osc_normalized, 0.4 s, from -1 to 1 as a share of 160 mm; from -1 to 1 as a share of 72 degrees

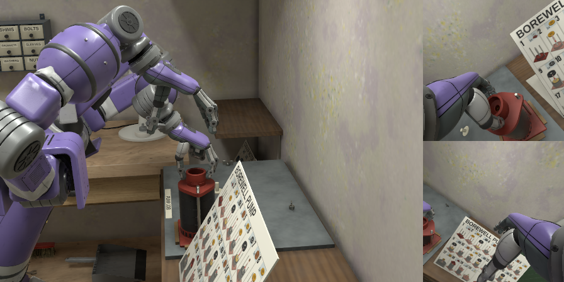R 378 -243 393, 0 0 -100, 100 0 0, 96, tips 15 -12 123, 21 106 124, 4 106 125, -13 107 122. L 421 16 183, 1 0 -100, -100 1 -1, 47, tips 15 -14 125, 24 -76 126, 6 -76 126, -10 -43 56. Base. Camera 344 -1233 707, 9 94 -33, 99 -10 -3

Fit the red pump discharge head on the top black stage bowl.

[0.000, 0.000, 0.000, 0.000, 0.000, 0.000, -1.00, 0.000, 0.000, 0.000, 0.000, 0.000, 0.000, 0.000, 0.000, 0.000, 0.000, 0.000, 0.000, 0.000, 0.000, 0.000, 0.000, 0.000, 0.000, -0.28, 0.005, 0.062, 0.001, 0.001, -0.070, 0.000, 0.000, -0.070, 0.001, 0.000, 0.001, 0.022, 0.000, 0.000, 0.000]
